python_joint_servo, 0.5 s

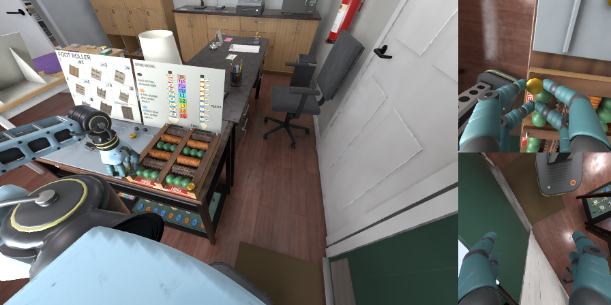R joints 121 84 -91 132 113 -110 -29, 316 -299 264, 0 0 -100, 16 99 0, 112, tips 19 -66 131, 19 66 131, -19 66 131, -19 -66 131. L joints 83 132 -96 125 -93 78 19, 203 525 73, 0 1 -100, 91 42 0, 19, tips 19 18 130, 19 -18 131, -19 -5 126, -19 6 126. Torso joints 614. Base. Head 33 49. Camera 116 45 551, 55 36 -75, 55 -84 0
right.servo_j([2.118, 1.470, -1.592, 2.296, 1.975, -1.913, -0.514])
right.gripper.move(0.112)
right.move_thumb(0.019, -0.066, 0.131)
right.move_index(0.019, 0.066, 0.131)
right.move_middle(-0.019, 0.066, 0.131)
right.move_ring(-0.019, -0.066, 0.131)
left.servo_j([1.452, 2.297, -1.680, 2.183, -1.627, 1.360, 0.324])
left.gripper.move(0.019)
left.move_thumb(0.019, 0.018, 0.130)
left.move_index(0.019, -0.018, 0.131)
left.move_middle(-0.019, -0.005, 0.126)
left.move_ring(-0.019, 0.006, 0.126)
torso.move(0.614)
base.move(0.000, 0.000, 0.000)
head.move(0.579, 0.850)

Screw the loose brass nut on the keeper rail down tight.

right.servo_j([2.119, 1.473, -1.591, 2.296, 1.975, -1.915, -0.517])
left.servo_j([1.425, 2.371, -1.672, 2.201, -1.602, 1.345, -1.015])
left.gripper.move(0.004)
left.move_thumb(0.018, -0.001, 0.122)
left.move_index(0.019, 0.009, 0.118)
left.move_middle(-0.019, 0.007, 0.120)
left.move_ring(-0.019, -0.006, 0.120)
